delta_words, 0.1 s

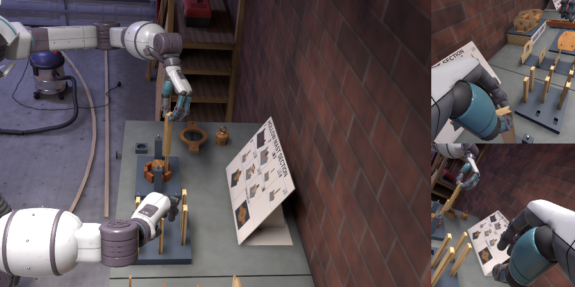R -63 929 917, 22 87 45, 39 -50 77, 26, tips 21 35 153, 30 81 155, 6 81 154. L -82 939 1450, -25 91 -32, -79 1 62, 7, tips 22 -44 153, 30 -72 154, 6 -71 155. Base. Camera 1273, 5 59 81, 100 -8 0

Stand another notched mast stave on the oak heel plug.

R near 1t500500500i500500500m500500500 L right 1 down 41 away 2 cw 1 close 7t502478492i499513495m500508496 B500500500
